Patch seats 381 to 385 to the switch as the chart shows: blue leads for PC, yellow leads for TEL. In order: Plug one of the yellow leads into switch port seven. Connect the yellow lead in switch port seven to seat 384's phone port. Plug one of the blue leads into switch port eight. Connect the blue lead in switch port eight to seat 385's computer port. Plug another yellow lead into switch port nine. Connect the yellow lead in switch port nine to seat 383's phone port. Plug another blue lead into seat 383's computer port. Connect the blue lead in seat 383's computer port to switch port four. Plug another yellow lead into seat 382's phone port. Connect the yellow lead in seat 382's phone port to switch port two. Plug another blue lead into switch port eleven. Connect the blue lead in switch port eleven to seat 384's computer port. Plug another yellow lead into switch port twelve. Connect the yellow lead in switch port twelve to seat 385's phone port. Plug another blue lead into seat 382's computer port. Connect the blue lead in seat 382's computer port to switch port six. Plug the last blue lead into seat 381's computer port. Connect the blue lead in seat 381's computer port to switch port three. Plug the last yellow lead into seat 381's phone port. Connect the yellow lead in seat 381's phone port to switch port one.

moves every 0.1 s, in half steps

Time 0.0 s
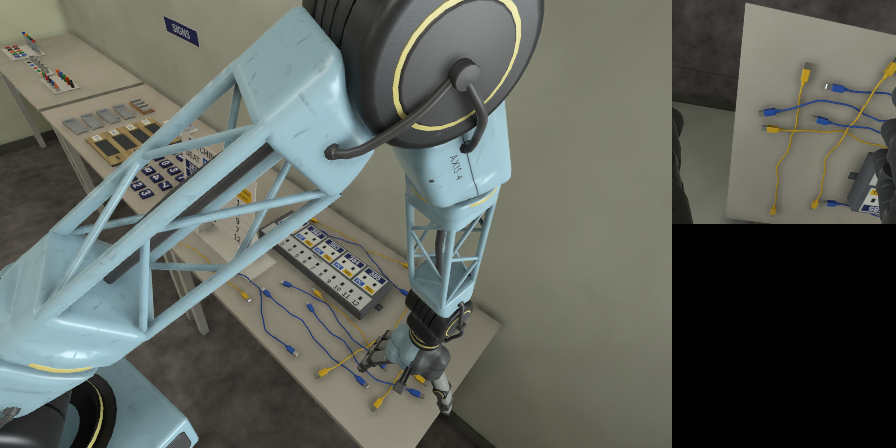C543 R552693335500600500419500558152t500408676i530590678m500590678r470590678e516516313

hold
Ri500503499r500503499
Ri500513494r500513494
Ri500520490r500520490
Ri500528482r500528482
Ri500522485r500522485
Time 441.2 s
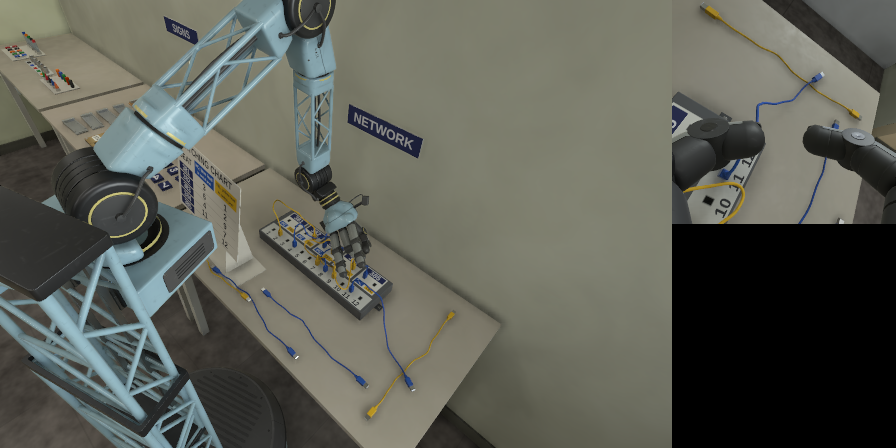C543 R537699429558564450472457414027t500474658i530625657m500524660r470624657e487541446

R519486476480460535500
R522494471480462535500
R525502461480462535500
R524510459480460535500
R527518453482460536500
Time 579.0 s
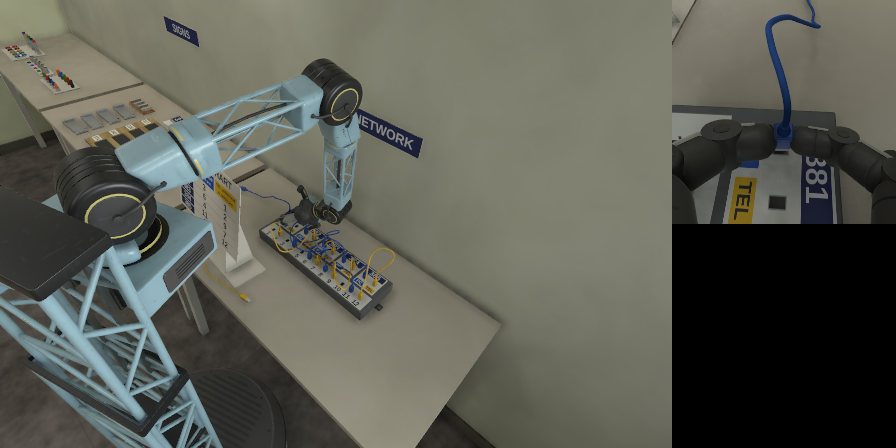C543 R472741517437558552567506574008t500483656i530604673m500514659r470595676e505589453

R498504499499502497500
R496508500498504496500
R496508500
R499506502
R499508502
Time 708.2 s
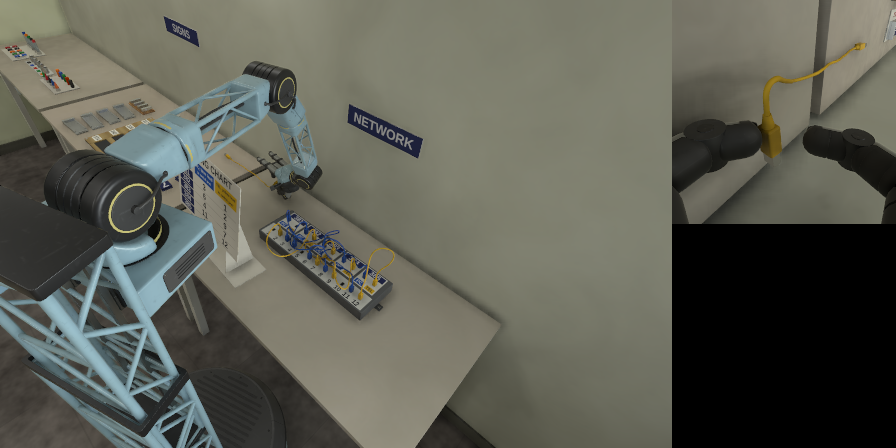C543 R451747575444558560462418543030t500471657i530614666m500525660r470615665e465604488

Ri500510492r500509492
Rt500501500m500499500r500512490
Ri500502498
Ri500503497r500505496
Rr500502498
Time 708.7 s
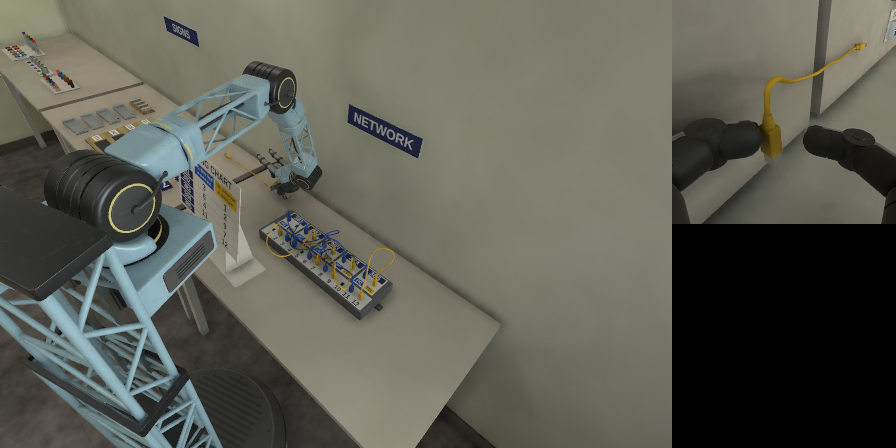C543 R451747575444558560462418543029t500472658i530622660m500524660r470624657e465604488

Ri500504496
hold
Ri500504496
R506498497
R518498489498500496500
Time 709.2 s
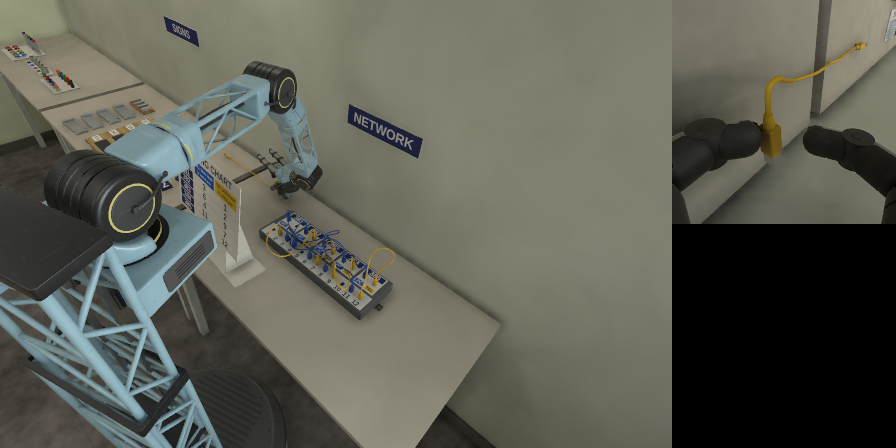C543 R452747574444558560462418543029t500472658i530622660m500524660r470625657e465604488

R530498480489502487500
R533498475476502477500
R525496480465502468500t500501500
R514496487461502463500t500502500
R504494498461500463500
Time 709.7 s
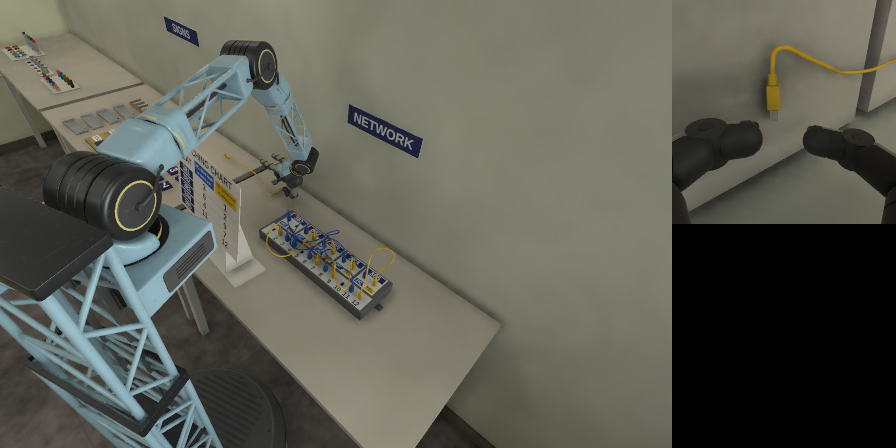C543 R459747569462582543446443561028t500473658i530622660m500524660r470625657e452591492

R497496501462500466500
R491496504465500468500
R487496506468500467500
R482498508470500468500
R475502511468502467500
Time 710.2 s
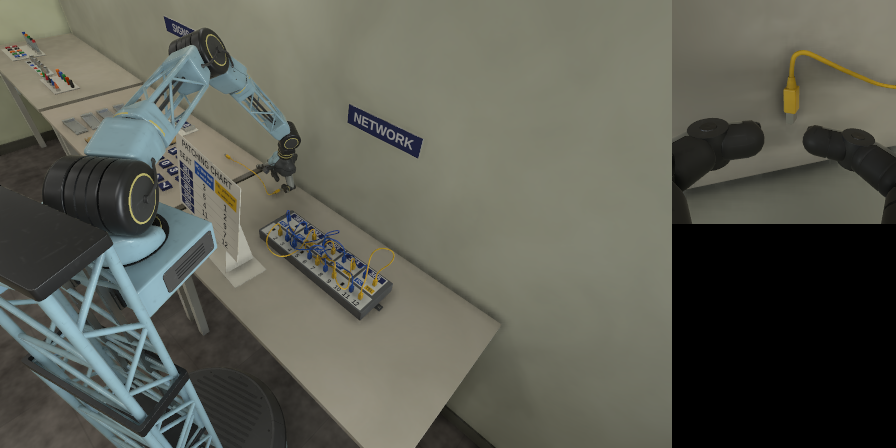C543 R458746569486598516435479573027t500474658i530622660m500524660r470625657e419591500

R470504515470502471500
R468506516475500476500
R475506511482500483500
R487504506
R496502502
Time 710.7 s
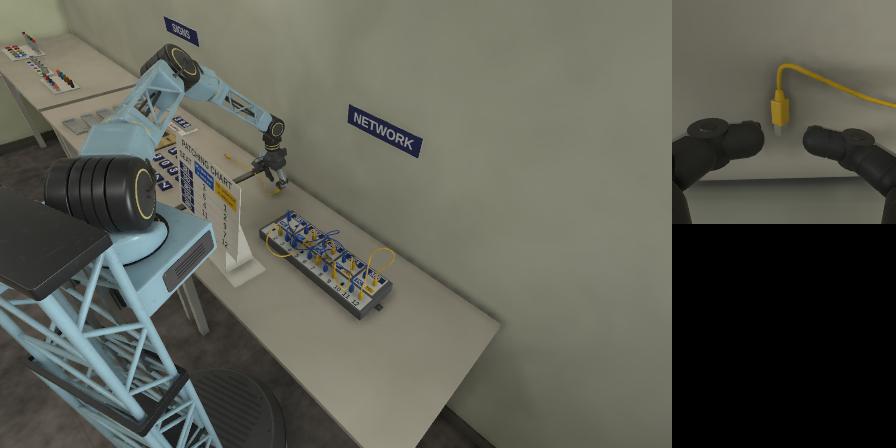C543 R452747572501600500434501575027t500474658i530622660m500524660r470625657e397604501

hold
hold
R499518497499496497500
R500538496496492495500
R503554495494490494500
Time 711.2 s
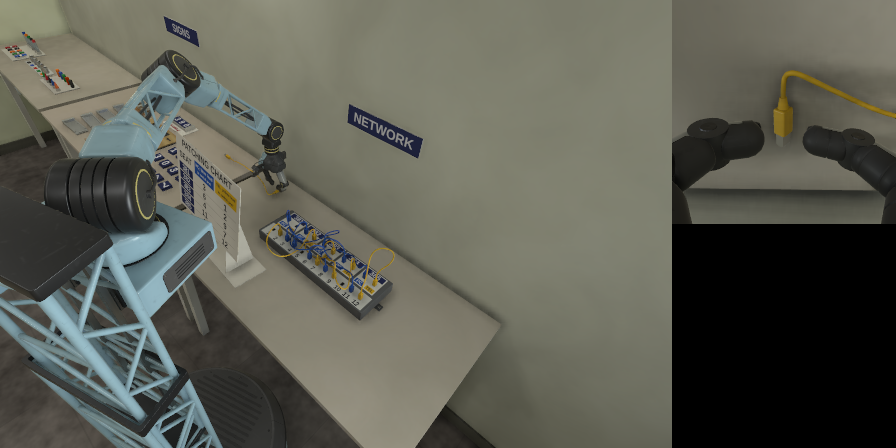C543 R453753572504600499431504573027t500474658i530622660m500524660r470625657e396608501

R501556498494490494500
R501544498498492496500
R500526500
Ri500504496
R500508500i500504496
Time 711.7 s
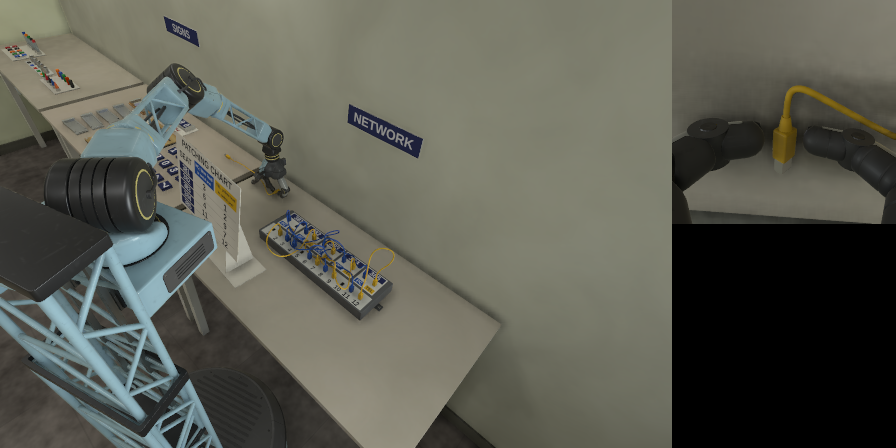C543 R453760571505600498428505569027t500474658i530624657m500524660r470625657e398616501

hold
Ri500504497
Rt500502500i500499500m500499501
R499500497t500505500i500499501m500496501
R499498497
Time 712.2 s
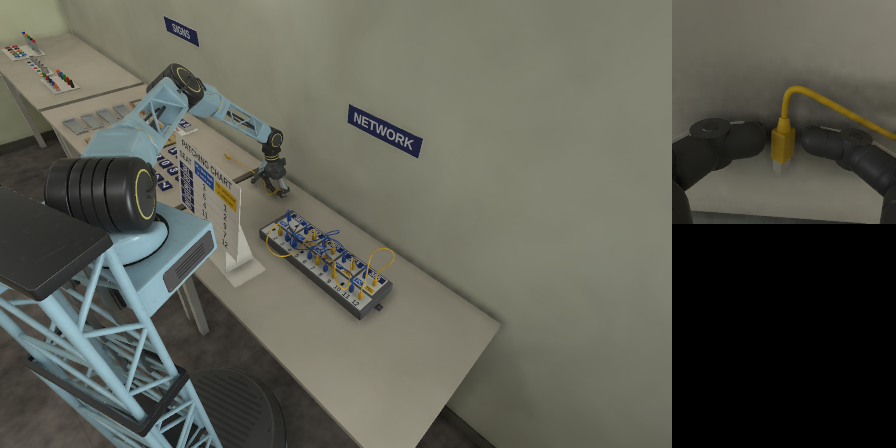C543 R453760571505600498428505569022t500476658i530626655m500522660r470625656e397616501

Rt500504500m500495500e500498500
Rt500503500m500495500
Rt500503500m500495500
Rt500503500m500495500
Rt500500499i500498502m500498499r500498501
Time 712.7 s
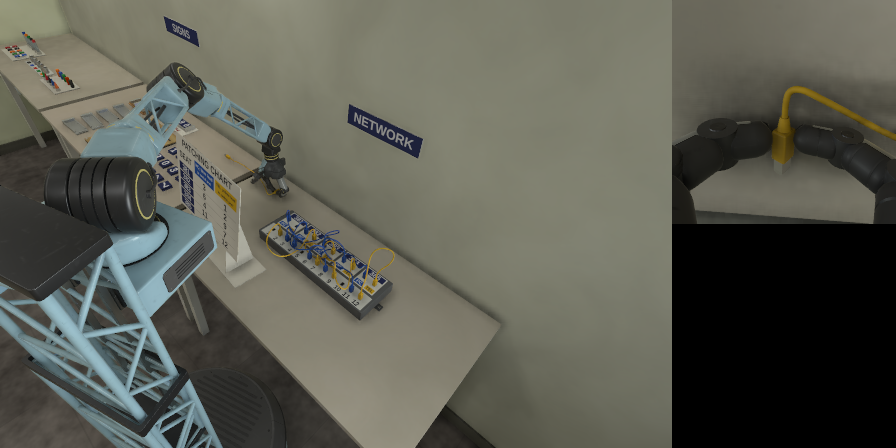C543 R453760571505600497428506569014t500480658i530626656m500517661r470625656e398616501

Rt500500498i500495505m500496497r500493506
Ri500492507r500493506
Rt500502499i500491508m500496498r500493506
Rt500503500m500498500r500492506
Ri500492507r500492506
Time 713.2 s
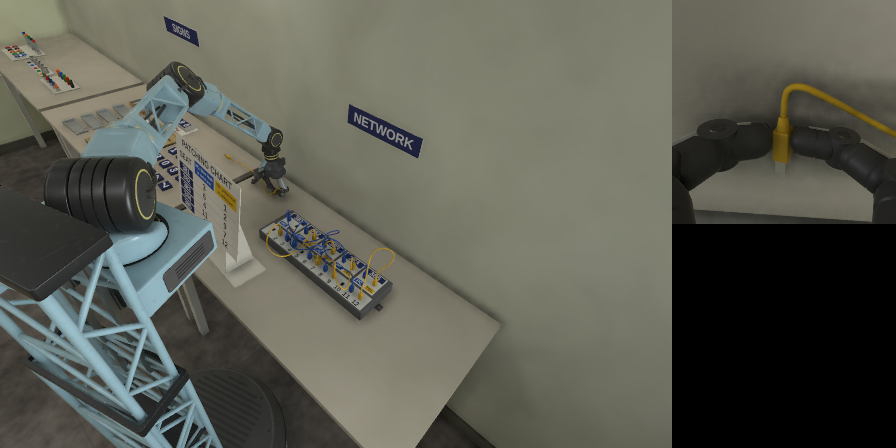C543 R452760572505600498428505569011t500480657i530622660m500515659r470620661e398615501

Ri500492507m500498500r500492506
Rm500497499r500492506
hold
Rt500502499m500496498r500492506
Ri500495504r500492506
hold
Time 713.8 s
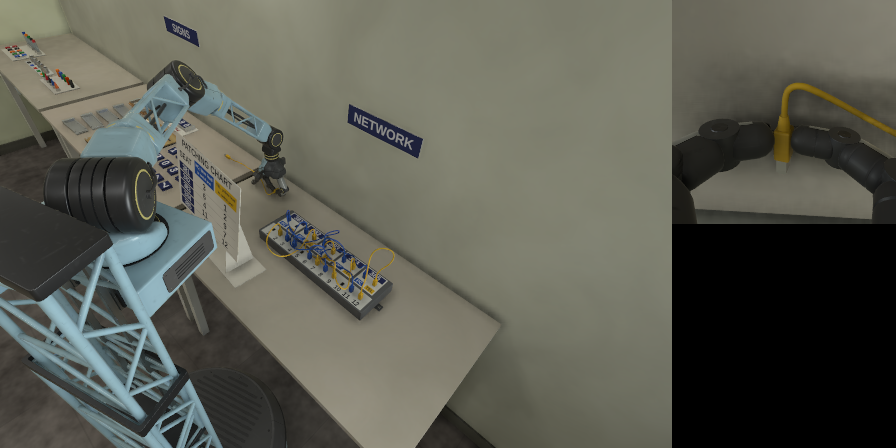C543 R452759572504600499428503569011t500481657i530618663m500515660r470616664e398614501

Rt500501500i500497502m500498499r500496503
R505508496497500498500t500501500i500501500m500499500r500499500
R505510496498500499500t500499500m500501500r500500499
R505510496500500500500
Rt500498500i500499501m500501500r500499501
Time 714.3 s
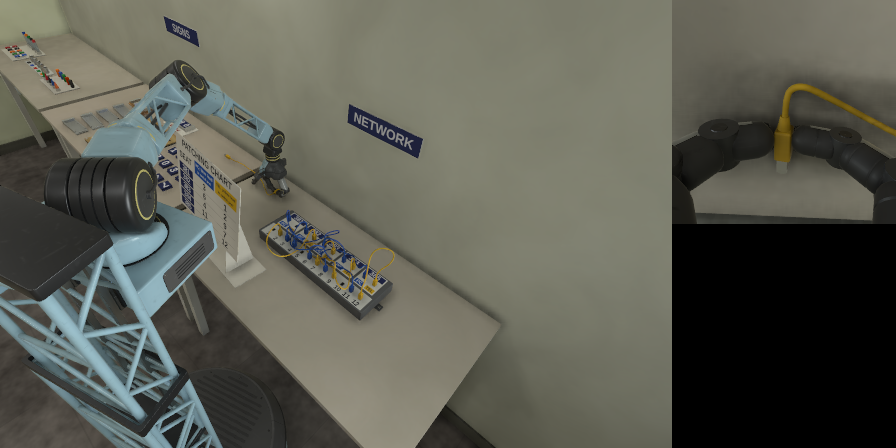C543 R453760572502600500428501569012t500480658i530620661m500516660r470618662e400614502

Rt500498500m500502500
hold
Rr500497502
Ri500497502r500497503
Rt500502500i500503497m500499500r500505496
